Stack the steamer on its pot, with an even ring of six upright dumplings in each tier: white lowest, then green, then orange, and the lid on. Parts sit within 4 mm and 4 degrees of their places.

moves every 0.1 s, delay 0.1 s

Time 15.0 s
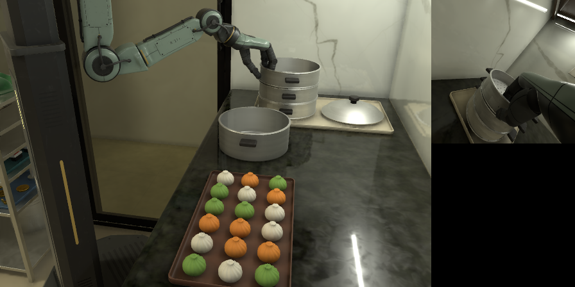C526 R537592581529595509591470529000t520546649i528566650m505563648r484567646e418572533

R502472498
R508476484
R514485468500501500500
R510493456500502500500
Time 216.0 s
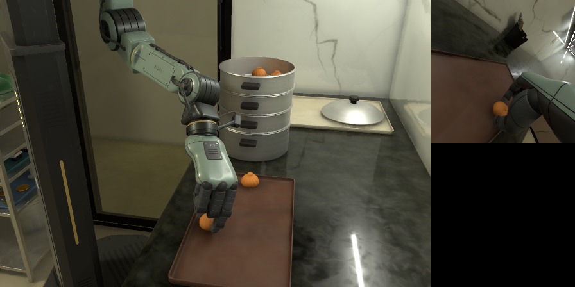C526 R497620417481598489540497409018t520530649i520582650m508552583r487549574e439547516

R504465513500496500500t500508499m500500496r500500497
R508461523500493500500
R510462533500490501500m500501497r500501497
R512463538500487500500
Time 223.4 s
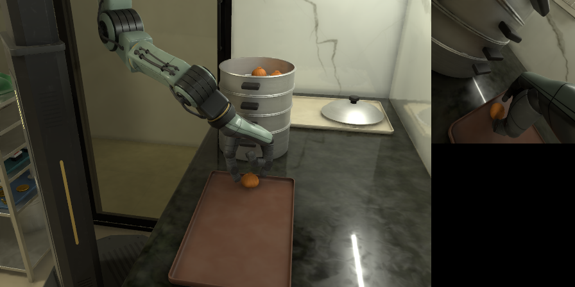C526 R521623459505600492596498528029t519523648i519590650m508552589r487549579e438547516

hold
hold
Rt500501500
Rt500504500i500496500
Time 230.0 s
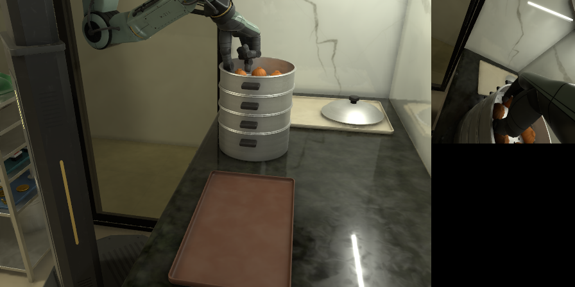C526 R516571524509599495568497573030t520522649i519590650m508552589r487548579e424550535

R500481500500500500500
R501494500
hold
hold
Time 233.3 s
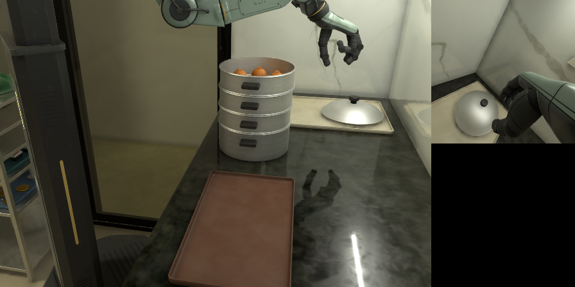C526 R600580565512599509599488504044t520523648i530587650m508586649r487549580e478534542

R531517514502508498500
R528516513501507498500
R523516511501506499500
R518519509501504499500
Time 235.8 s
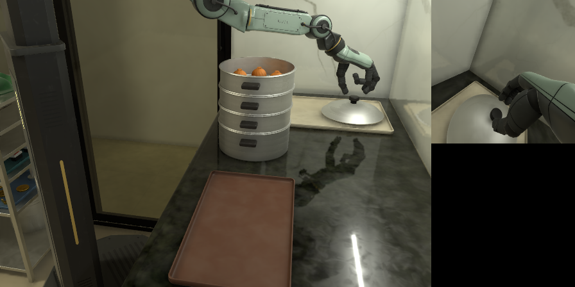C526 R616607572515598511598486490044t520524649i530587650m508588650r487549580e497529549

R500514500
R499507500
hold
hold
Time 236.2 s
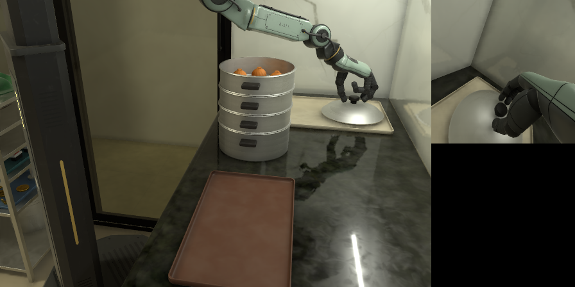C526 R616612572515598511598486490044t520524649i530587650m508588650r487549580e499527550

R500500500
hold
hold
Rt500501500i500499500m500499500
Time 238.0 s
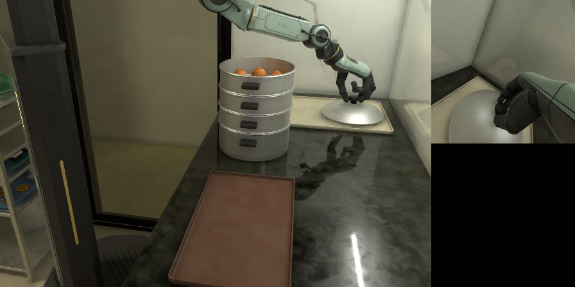C526 R616612572515598511599486490026t519533648i531578649m508578649r487549576e498528550

R499478500t501514497r500500497
R499469499t502516496i499492498m500493498r500500497
R496465497t502518496i499491498r500501497
R493463495500499500500t502519495i499490498m500492497r500501497
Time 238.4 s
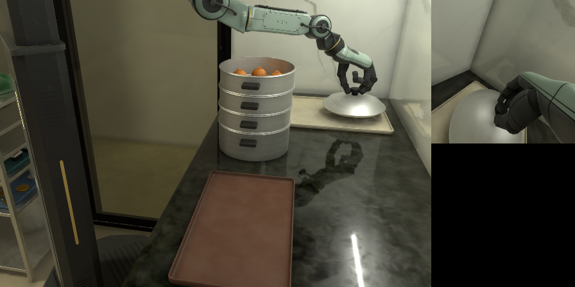C526 R615601572515598511598486489025t519533648i531578649m508577649r487549572e492534548

R489462493t502519495i499489498m500491497r500501497
R485461490500499500500r500501497
R482461488i498489497
R477461485500498501500
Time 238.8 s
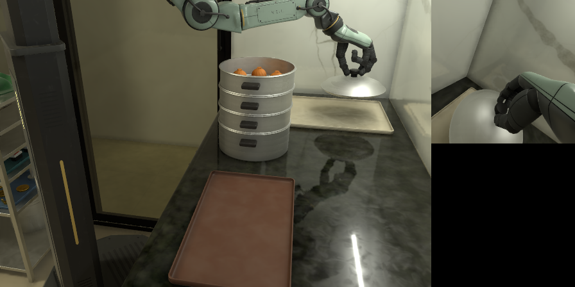C526 R610584568516598511598485491025t519534649i531578650m508577649r487550569e485541546

R473461482r499501499
R470463480500498501500
R467466478
R465469476500498501500
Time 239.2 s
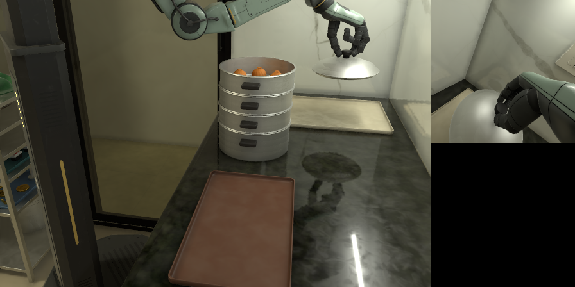C526 R597567560516598511599485493025t519534649i531578650m508577649r486551567e477547541

R463471475
R462473475500498501500
R461475474
R460477473500498502500
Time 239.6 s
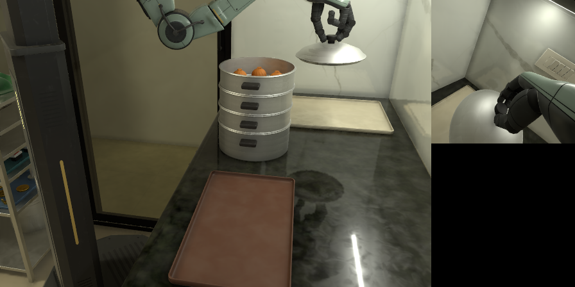C526 R581555549516598511599484496025t519533649i531578650m508577649r486552567e469552536

R459480472500498502500
R459482472
R458484472500498501500
R457487472
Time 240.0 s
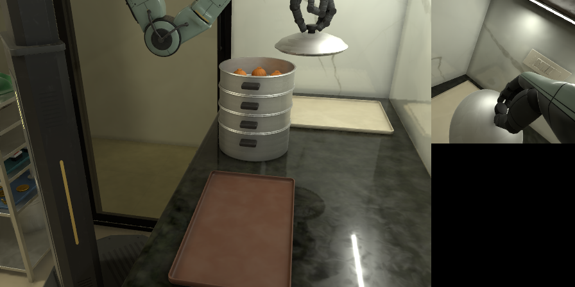C526 R562546537515598512599485498025t519533649i531578650m508577649r486552567e461555531

R456489471500498502500
R456491471
R457495470500499501500
R459501471500499501500
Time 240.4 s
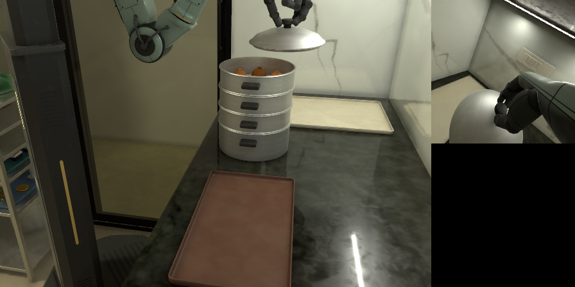C526 R542541524515598512599485501025t519533649i531578650m508577649r486552567e451558526

R462506474
R471513481500499502500
R483518489
R493513495
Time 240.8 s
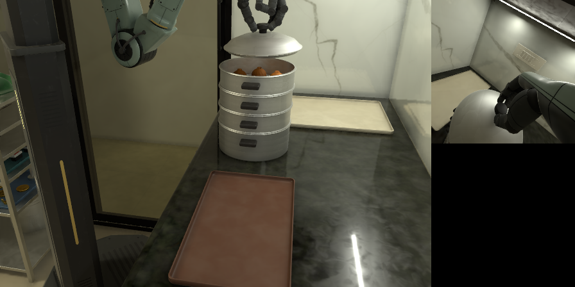C526 R528545515514598513599485502025t519533649i531578650m508577649r486552567e440561527

R498504498
R500500499499500500500
hold
hold
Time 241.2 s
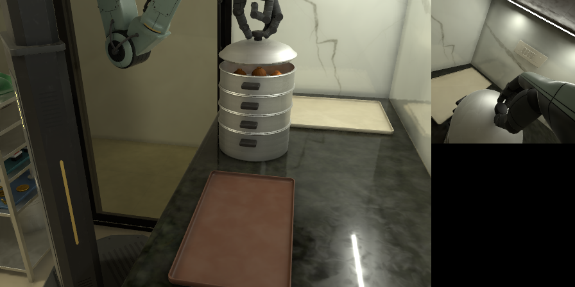C526 R527548514514598512599486502025t519533649i531578650m508577649r486552567e439561527

R500504499500500498500
R499509498501500496500
R498512499
R499513500
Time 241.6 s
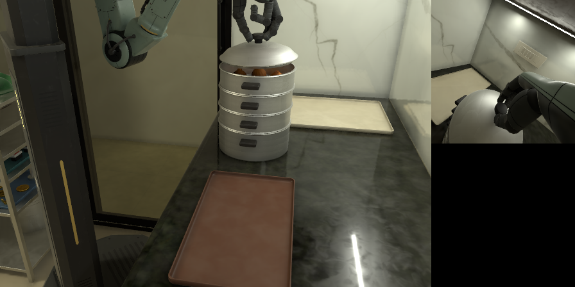C526 R527550513517598513598483502025t519533649i531578650m508577649r486552567e434562530

R500511500499500501500
R501506500499500503500
R501504501500500504500
R501503501500500503500
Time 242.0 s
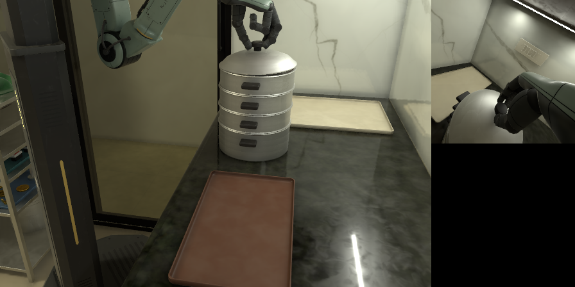C526 R527554513514598512599485502025t519533649i531578650m508577649r486552567e433562530

R501501501500500502500
hold
R500501500
hold
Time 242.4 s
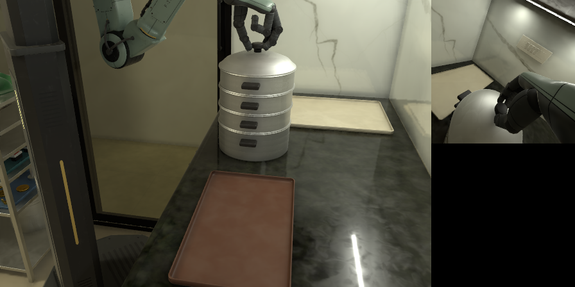C526 R527555513512599512599488502025t519533649i531578650m508577649r486552567e434561530

Rt501515496i499492497m500494498
Rt500505499i500497499m500498499
Rt500499500i500501500m500501500
hold
Rt500499500m500501500
Rt500499500i500501500m500501500
Rt500497500i500503500m500503500
Rt500494500i500507500m500507500r500499503
Rt500491500i500510500m500510500r500499506
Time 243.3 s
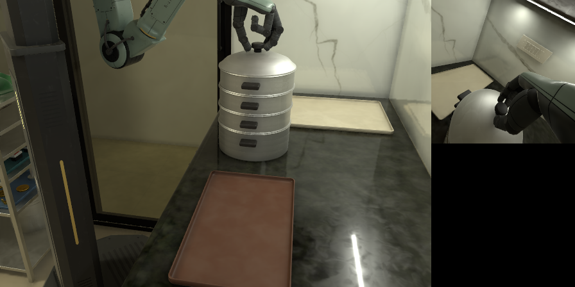C526 R527555513512599512599488502034t519529649i531583650m508582650r486551568e434561530

Rt500490500i500510500m500511500r500499506
Rt500490500i500510500m500511500r500499507
Rt500492500i500508500m500509500r501499506
Rr501498505
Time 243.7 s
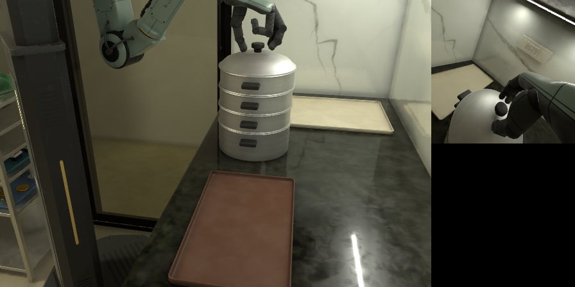C526 R527555514512599512599488502059t519517649i531595650m508595650r486549577e434561530

hold
hold
Rr500500501
R500498500
R500489500
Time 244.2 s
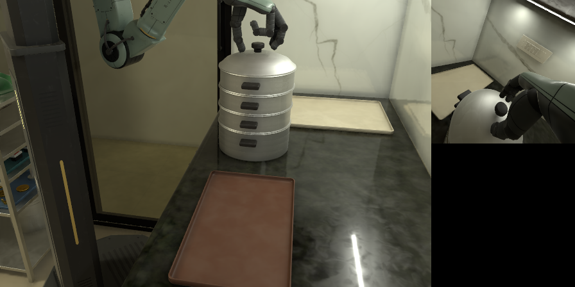C526 R527555513512599512599488502064t519515649i531597650m508598650r487548580e435561529

R499478498
R496472486500500498500
R494472472499500495500
R491478461499500494500
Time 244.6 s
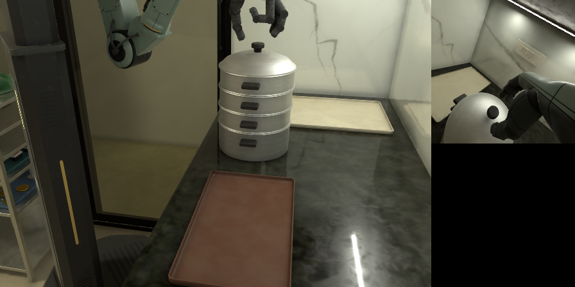C526 R525544507516598512599484502064t519515649i531597650m508598650r487548580e441560524

R488486454498500493500
R488490453498500493500
R489490455498500493500
R491492463499500494500
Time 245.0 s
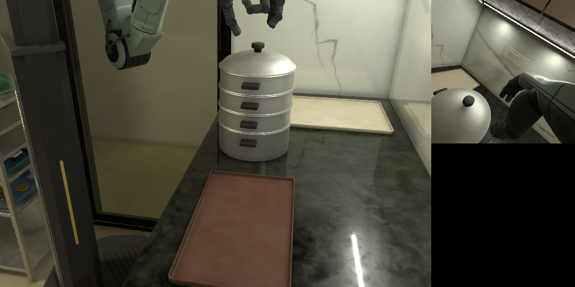C526 R521538487527596509596473503064t519515649i531597650m508598650r487548580e441559515

R494495473499500496500
R497498486
hold
R500500501499501500500
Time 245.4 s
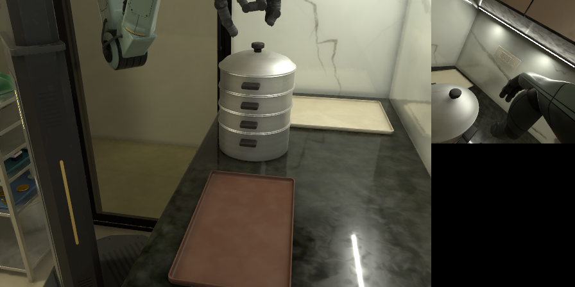C526 R519537479530595509595469504064t519515649i531597650m508598650r487548580e441558512

hold
R500500500500500500500
hold
hold
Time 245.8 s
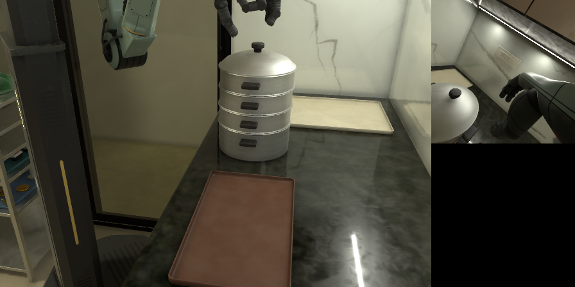C526 R519537479531595508595469503064t519515649i531597650m508598650r487548580e440558512

hold
hold
hold
hold
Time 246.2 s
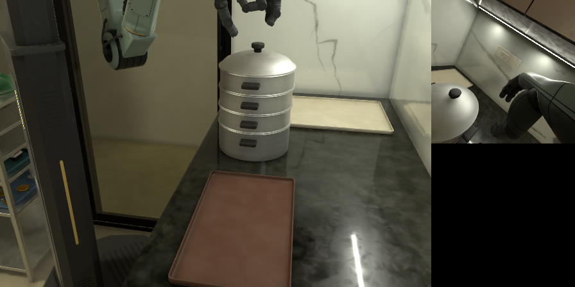C526 R519537479531595508595469503064t519515649i531597650m508598650r487548580e441558512

hold
hold
hold
hold
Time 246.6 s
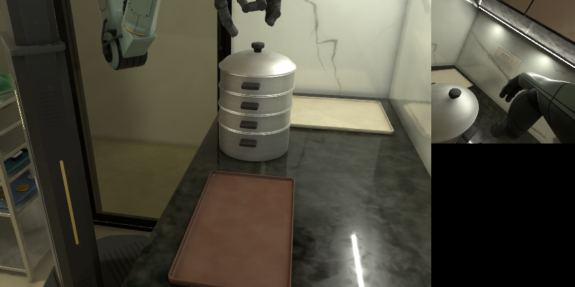C526 R519537479531595508595469503064t519515649i531597650m508598650r487548580e441558512

hold
hold
hold
hold
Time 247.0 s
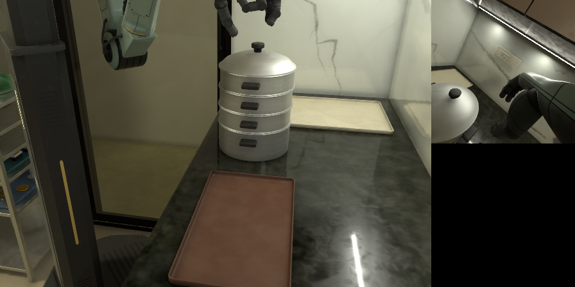C526 R519537479531595508595469503064t519515649i531597650m508598650r487548580e441558512

done
